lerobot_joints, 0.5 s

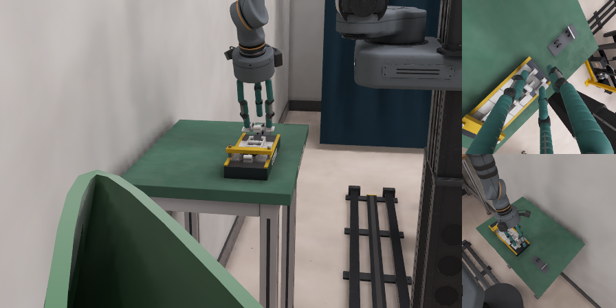R joints -54 48 38 139 113 -25 83, 395 48 81, -2 -36 -93, 5 -93 36, 49. Torso joints 906. Camera 174 1561 490, 18 -93 -31, -98 -19 -1
{"j1.pos": -54.3, "j2.pos": 48.0, "j3.pos": 38.0, "j4.pos": 139.2, "j5.pos": 112.8, "j6.pos": -25.1, "j7.pos": 83.0, "grip.pos": 38, "t1.pos": 905.5}

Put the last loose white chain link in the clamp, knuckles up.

{"j1.pos": -55.6, "j2.pos": 50.8, "j3.pos": 41.0, "j4.pos": 138.1, "j5.pos": 110.1, "j6.pos": -24.6, "j7.pos": 87.3, "grip.pos": 36, "t1.pos": 905.6}
